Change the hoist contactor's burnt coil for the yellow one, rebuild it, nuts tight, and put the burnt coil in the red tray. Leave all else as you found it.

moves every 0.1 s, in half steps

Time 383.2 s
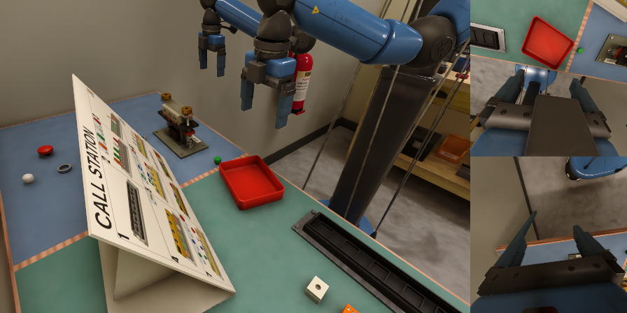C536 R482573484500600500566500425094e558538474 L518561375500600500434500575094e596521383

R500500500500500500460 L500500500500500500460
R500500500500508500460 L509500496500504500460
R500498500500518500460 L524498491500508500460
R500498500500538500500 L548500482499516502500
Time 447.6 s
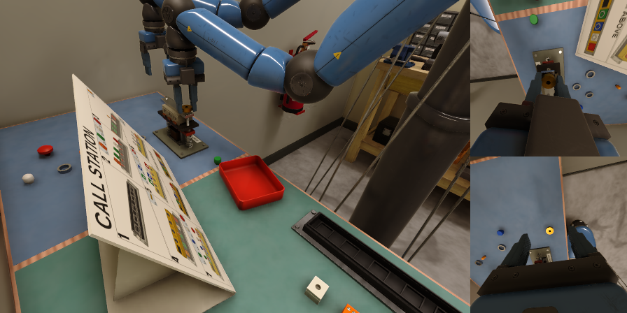C536 R437571472500600500576500566077e516518459 L470575407500600500411500454029e537535367

L500500500500462500500
L500500500500506500500
L500500500500542500500
L502498501500574500500
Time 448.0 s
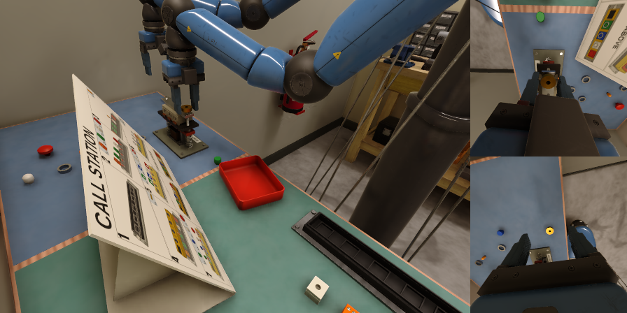C536 R437571472500600500576500566077e516518459 L470575407500600500412500453039e537535367

L503498499500598500500
L501500498500608500500
L500500500500608500500
L500500500501608498500
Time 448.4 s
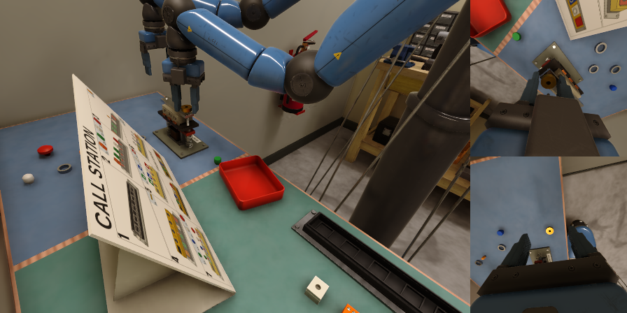C536 R437571472500600500576500566077e516518459 L470575407500600500404500529039e537535367

L500498500501610498500
L500498500500610500500
L500500500500610500500
L503500499500608500500
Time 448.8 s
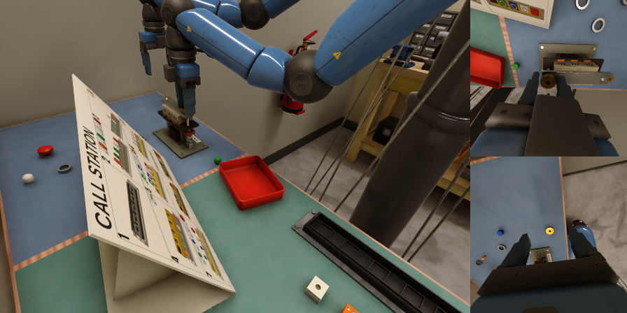C536 R437571472500600500576500566077e516518459 L470575407500600500457500590039e537535367

L501498498500608500500
L500500500500610500500
L500500500500610500500
L500500500500608500500
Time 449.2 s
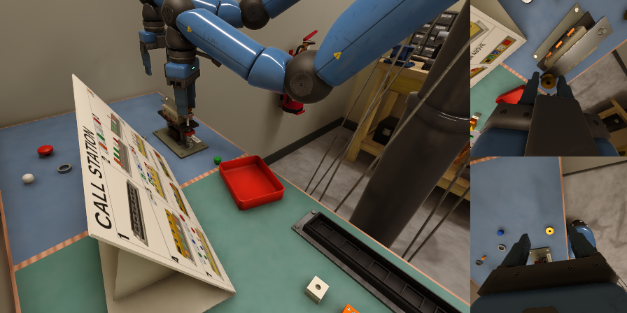C536 R437571472500600500576500566077e516518459 L470575407500600500538500593039e537535367

L500500500500608500500
L502498501500610500500
L502498501500610500500
L500500500500608500500
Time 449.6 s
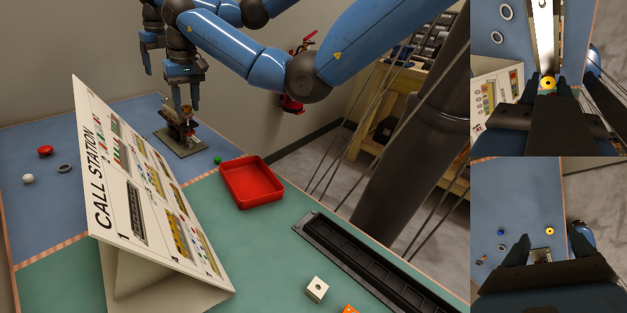C536 R437571472500600500576500566077e516518459 L470575407500600500594500535039e537535367

L501500498500608500500
L501498498500610500500
L500500500500610500500
L500500500500610500500
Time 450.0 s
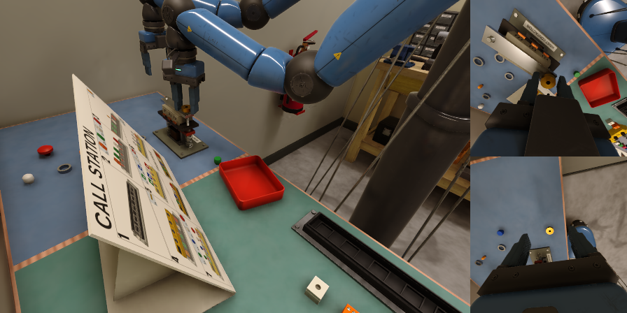C536 R437571472500600500576500566077e516518459 L470575407500600500589500454039e537535367

L500498500500608500500
L500498500500608500500
L500500500500608500500
L502500501500608500500
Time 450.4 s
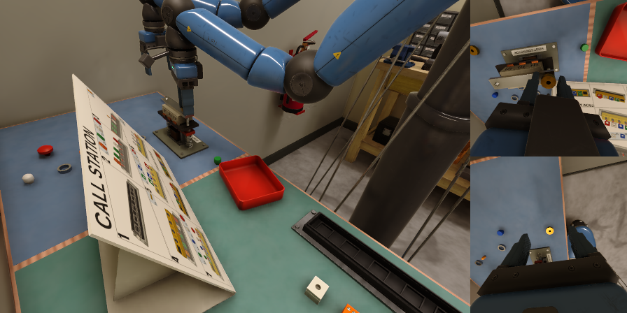C536 R437571472500600500576500566077e516518459 L470575407500600500527500404039e537535367

L502500501500600500462
L501500498500570500500
L501500498500540500500
L500498500500518500500
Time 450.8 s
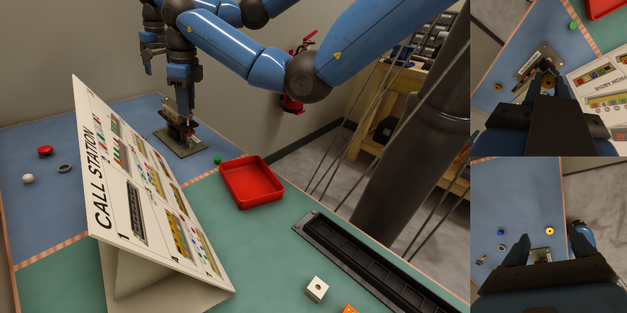C536 R437571472500600500576500566077e516518459 L470575407500600500472500404029e537535367

hold
hold
hold
hold
L500498500500476500500
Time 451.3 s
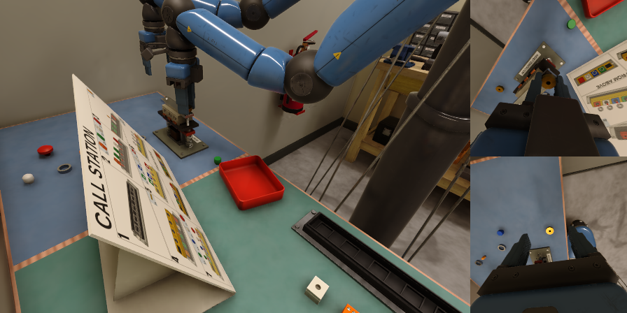C536 R437571472500600500576500566077e516518459 L470575407500600500472500404029e537535367

L500498500500448500500
L500498500500422500500
L500498500500402500500
L500498500500392500500
